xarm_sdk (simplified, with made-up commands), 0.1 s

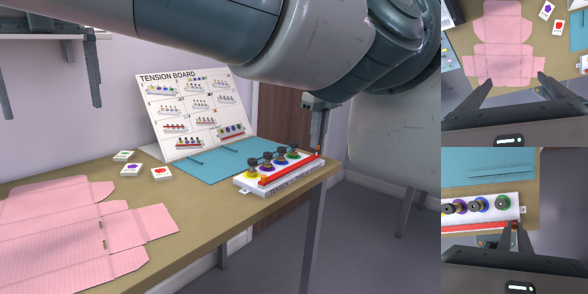R 398 -221 70, 0 0 -100, -13 -99 0, 16. L 471 473 271, 0 0 -100, 0 -100 0, 128. Base. Camera -106 539 380, 75 -56 -35, -60 -80 0
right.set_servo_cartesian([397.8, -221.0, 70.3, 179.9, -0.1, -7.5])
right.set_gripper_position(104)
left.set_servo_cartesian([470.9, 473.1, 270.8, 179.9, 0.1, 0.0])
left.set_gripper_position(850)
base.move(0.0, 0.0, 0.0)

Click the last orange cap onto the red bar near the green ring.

right.set_servo_cartesian([396.5, -220.7, 65.1, 179.9, 0.0, -6.9])
right.set_gripper_position(3)
left.set_servo_cartesian([470.9, 473.1, 270.8, 180.0, 0.0, 0.0])
